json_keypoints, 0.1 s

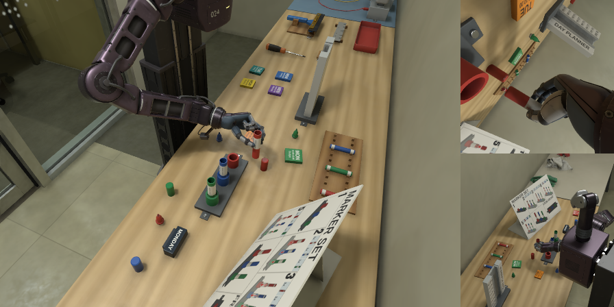R 405 -207 123, 94 -30 -19, 31 95 1, 17, tips 13 24 105, 20 53 106, 5 54 105, -9 35 47, -18 35 43. Base. Camera 685 -732 695, -40 56 -73, 81 59 2
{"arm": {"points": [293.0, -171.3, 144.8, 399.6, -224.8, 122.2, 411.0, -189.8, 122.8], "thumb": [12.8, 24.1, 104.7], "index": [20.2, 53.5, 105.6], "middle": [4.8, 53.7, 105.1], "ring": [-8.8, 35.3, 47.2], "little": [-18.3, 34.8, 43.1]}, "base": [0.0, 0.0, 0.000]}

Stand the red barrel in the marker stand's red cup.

{"arm": {"points": [293.1, -171.1, 144.9, 401.8, -217.8, 122.3, 408.7, -196.6, 122.7], "thumb": [13.9, 37.0, 101.3], "index": [19.1, 46.6, 103.7], "middle": [5.0, 48.7, 103.3], "ring": [-8.5, 35.1, 47.3], "little": [-18.0, 34.9, 43.2]}, "base": [-6.5, 21.9, -0.094]}
